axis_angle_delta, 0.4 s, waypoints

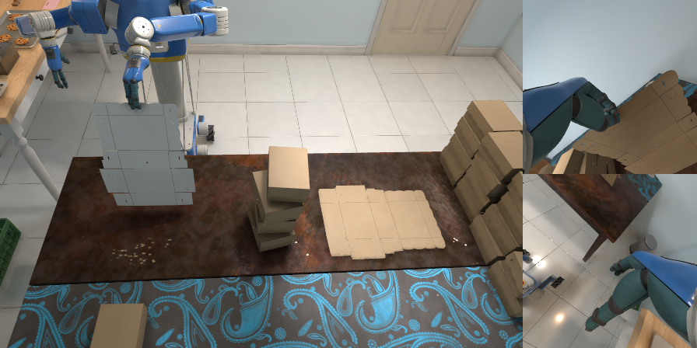R 303 -340 217, -37 0 -93, 93 0 -37, 96, tips 15 -12 123, 21 106 124, 4 106 125. L 779 72 451, 42 -1 -91, -91 -3 -42, 0, tips 16 -39 124, 22 -49 125, 5 -51 124. Base. Camera 1632 359 1179, -62 8 -78, 7 100 5

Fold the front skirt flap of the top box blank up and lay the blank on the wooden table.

right position: 0.0 0.0 0.0; thumb: 0.0 0.0 0.0; index: 0.0 0.0 0.0
left position: 4.5 -3.1 -1.3; rotation: -0.01 -0.98 0.18 6.7; thumb: 0.3 -1.9 -0.8; index: -0.2 1.0 -0.5; middle: 0.0 0.5 -0.3
base: 0.0 0.0 0.0
